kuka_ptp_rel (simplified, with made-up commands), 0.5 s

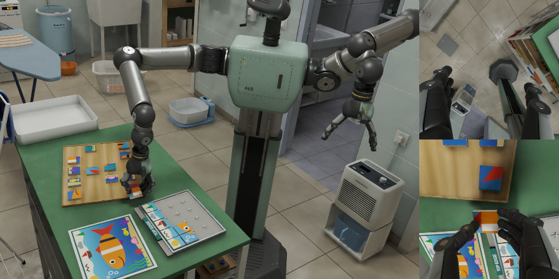R joints 102 55 -120 98 -73 -1 5, 519 -392 71, 1 -10 -99, -59 81 -9, 32, tips 0 -27 145, 23 23 146, 0 23 146, -23 23 146. L joints -19 140 36 113 -75 45 -126, 454 304 381, 0 0 -100, 0 -100 0, 126, tips 0 76 145, 23 -74 147, 0 -74 147, -23 -74 147. Torso joints 812. Base. Camera 1637 46 1003, -85 -14 -51, -20 98 7

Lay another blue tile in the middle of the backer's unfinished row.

R: PTP_REL {A1 -2.10, A2 -21.08, A3 -0.26, A4 -9.58, A5 0.51, A6 7.18, A7 4.85}
R: GRIP(17.4)
L: PTP_REL {A1 0.12, A2 -0.04, A3 0.01, A4 0.09, A5 -0.05, A6 0.03, A7 0.03}
